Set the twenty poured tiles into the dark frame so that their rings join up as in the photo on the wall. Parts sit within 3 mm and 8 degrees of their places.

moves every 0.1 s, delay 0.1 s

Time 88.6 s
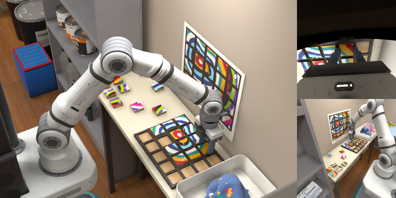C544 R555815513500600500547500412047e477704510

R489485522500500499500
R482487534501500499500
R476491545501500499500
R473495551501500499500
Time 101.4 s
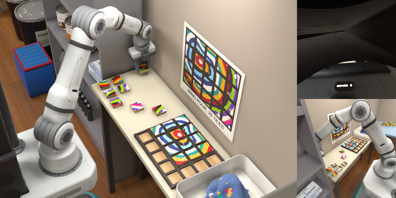C544 R495812631501599513591494542043e450703557

R502485461500516500500
R503490448500522500500
R502495441499525500500
R502498438499526500500
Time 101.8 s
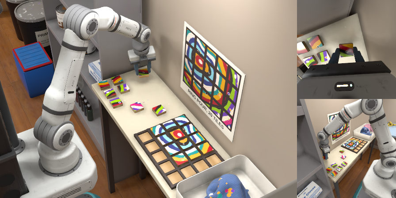C544 R496807610505599513599494513043e445694543

R502499438499527500500
R503500438499527500500
R503500438499527500500
R503500438499527500500
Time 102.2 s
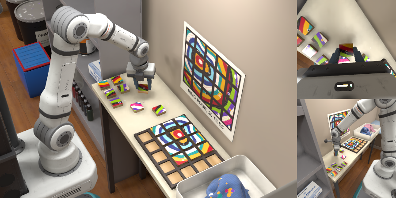C544 R497807583509599509596494473043e438688529

R503500438499527500500
R503500438499527501500
R503500438499527500500
R503501438499527500500
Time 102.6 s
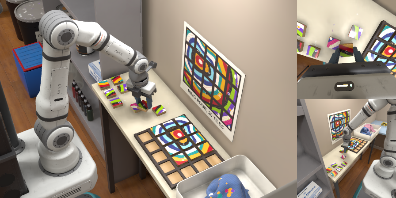C544 R497807560511599506581494441043e433686520

R502503440499526500500
R502505447499523500500
R502506456499518500500
R502505471499512500500
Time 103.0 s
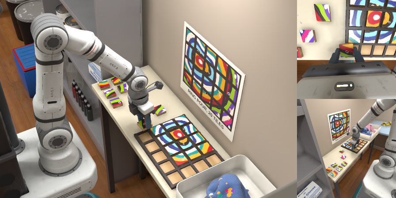C544 R498808536512599501555494416043e428685513

R502504485499507500500
R501502495
hold
R500500500
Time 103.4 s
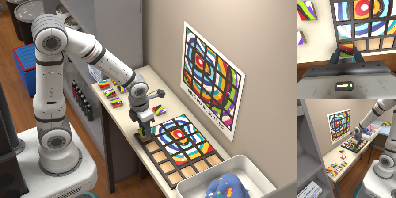C544 R498810530512599499547494412043e428685512

hold
R501501500
R500506500
R500511500501499500500
R500512500
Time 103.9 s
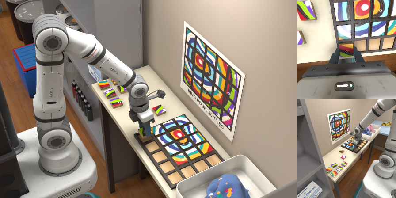C544 R498811530512599499547494412043e429685512

R500510500
R500508500
R500505500
hold
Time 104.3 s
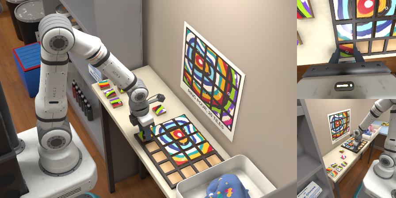C544 R498816530512599500548494412043e433685513

hold
hold
R500500500500500500513
hold
hold
